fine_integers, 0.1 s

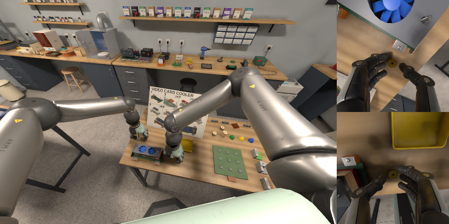R 391 -92 35, -2 -3 -100, -36 -93 4, 28, tips 0 -22 145, 23 18 145, 0 23 147, -23 18 146. L 562 101 32, 0 -4 -100, -7 100 -4, 29, tips 0 23 145, 23 -19 146, 0 -24 147, -23 -20 146. Base. Head -10 46. Camera 136 -14 704, 68 -12 -72, -17 -98 0
39099,-9189,3512,30515,-5713,-228,2761,0,-2249,14509,2303,1780,14546,0,2282,14684,-2303,1844,14623,56239,10065,3153,1094,-31349,589,2922,0,2325,14496,2303,-1875,14613,0,-2367,14725,-2303,-2014,14592,0,0,0,-1743,8040

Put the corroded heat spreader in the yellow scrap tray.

39100,-9167,7042,30504,-5724,-212,4345,0,-3148,14509,2303,2980,14646,0,3019,14686,-2303,2944,14623,56250,10083,6364,1088,-31343,584,4683,0,3425,14496,2303,-3175,14713,0,-3267,14725,-2303,-3214,14692,-2,-7,1,-1739,8038
